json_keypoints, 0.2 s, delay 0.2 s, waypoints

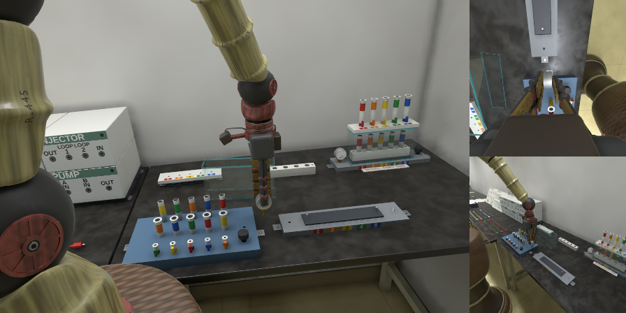R 351 -411 916, 0 0 -100, -96 29 0, 19. Base. Camera -278 -142 1352, 86 -28 -43, -35 -93 -9
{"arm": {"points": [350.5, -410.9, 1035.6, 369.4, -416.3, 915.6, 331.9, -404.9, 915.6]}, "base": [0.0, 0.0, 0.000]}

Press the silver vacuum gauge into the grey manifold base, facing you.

{"arm": {"points": [342.7, -453.1, 1033.4, 357.1, -457.7, 913.4, 329.1, -449.3, 913.3]}, "base": [-0.4, 0.2, 0.000]}
